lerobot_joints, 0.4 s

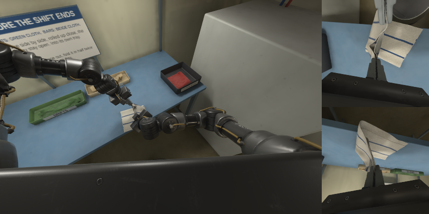R joints 44 6 -88 114 -12 -82 -124, 418 124 111, 63 43 -65, -72 65 -26, 3. L joints 97 33 -123 108 -42 -5 4, 515 173 113, 13 -30 -95, -37 87 -33, 2. Torso joints 837. Base. Head -3 57. Camera 119 -3 670, 54 -3 -84, -5 -100 0
{"right_j1.pos": 44.4, "right_j2.pos": 5.9, "right_j3.pos": -87.7, "right_j4.pos": 113.8, "right_j5.pos": -12.0, "right_j6.pos": -82.3, "right_j7.pos": -124.3, "right_grip.pos": 2, "left_j1.pos": 97.0, "left_j2.pos": 33.4, "left_j3.pos": -122.5, "left_j4.pos": 108.4, "left_j5.pos": -41.9, "left_j6.pos": -4.8, "left_j7.pos": 4.3, "left_grip.pos": 2, "t1.pos": 837.4, "forward.pos": 0.0, "left.pos": 0.0, "turn_left.pos": 0.0, "pan.pos": -2.9, "tilt.pos": 57.4}

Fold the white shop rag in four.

{"right_j1.pos": 45.3, "right_j2.pos": 1.6, "right_j3.pos": -90.7, "right_j4.pos": 107.9, "right_j5.pos": -16.9, "right_j6.pos": -81.8, "right_j7.pos": -129.0, "right_grip.pos": 0, "left_j1.pos": 93.0, "left_j2.pos": 39.0, "left_j3.pos": -123.4, "left_j4.pos": 109.1, "left_j5.pos": -36.8, "left_j6.pos": -6.9, "left_j7.pos": -2.8, "left_grip.pos": 1, "t1.pos": 837.4, "forward.pos": 0.0, "left.pos": 0.0, "turn_left.pos": 0.0, "pan.pos": -3.0, "tilt.pos": 57.4}
